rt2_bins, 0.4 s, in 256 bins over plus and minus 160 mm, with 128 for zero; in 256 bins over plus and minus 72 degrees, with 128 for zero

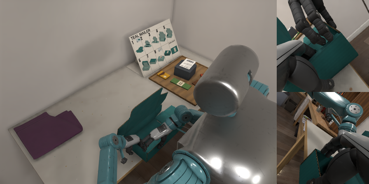R 314 16 893, 9 31 -95, 41 86 32, 68, tips 16 7 125, 21 90 125, 5 91 124. L 387 64 848, -1 -14 -99, 5 99 -14, 26, tips 15 -26 124, 21 -67 125, 4 -67 125. Base. Camera -54 513 1818, 50 -54 -67, -73 -68 0

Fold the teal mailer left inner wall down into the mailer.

0 130 118 157 127 127 132 84 128 128 128 128 128 128 128 128 128 128 128 128 128 128 128 188 128 128 128 128 128 128 128 128 128 128 128 128
